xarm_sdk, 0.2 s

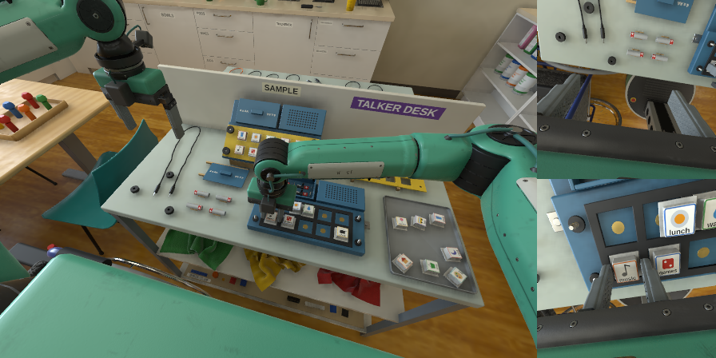R 435 95 45, -1 0 -100, 0 -100 0, 36. L 445 364 278, 0 0 -100, 0 -100 0, 110. Base. Camera 130 23 566, 63 17 -76, 26 -97 0
right.set_servo_cartesian([435.1, 94.6, 45.0, 179.9, 0.4, 0.2])
right.set_gripper_position(278)
left.set_servo_cartesian([445.4, 364.4, 277.8, 179.9, 0.2, 0.0])
left.set_gripper_position(850)
base.move(0.0, 0.0, 0.0)

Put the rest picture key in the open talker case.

right.set_servo_cartesian([435.6, 89.2, 65.1, 179.9, 0.4, 0.2])
left.set_servo_cartesian([445.2, 364.2, 277.9, 179.9, 0.1, 0.0])
base.move(0.0, 0.1, 0.0)
